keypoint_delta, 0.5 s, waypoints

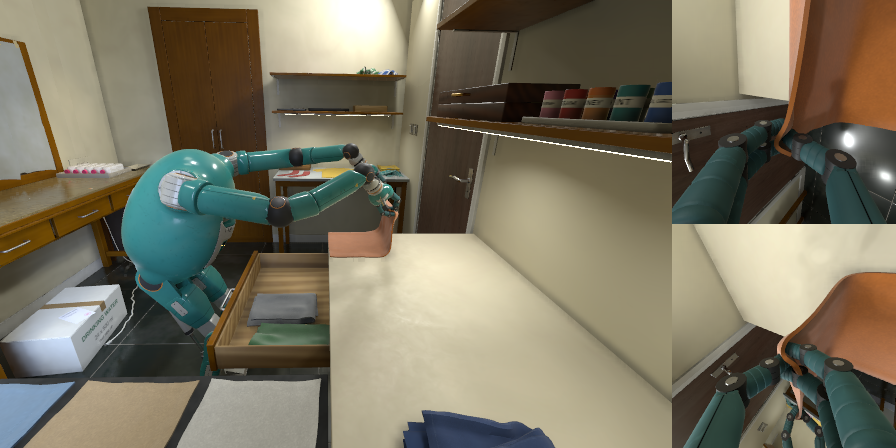R 224 358 1095, 56 68 48, -80 59 10, 0, tips 0 -1 143, 12 7 148, -12 -3 143. L 217 354 1326, 65 76 -6, -76 65 -2, 0, tips 0 6 145, 12 -4 147, -12 -3 146. Base. Camera 1347, 0 36 93, 100 -1 0

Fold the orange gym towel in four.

R449506498483515502481512500t500524483i500475486m500487492 L449506499476515499486513500t500473482i500524487m500520488 B500500500
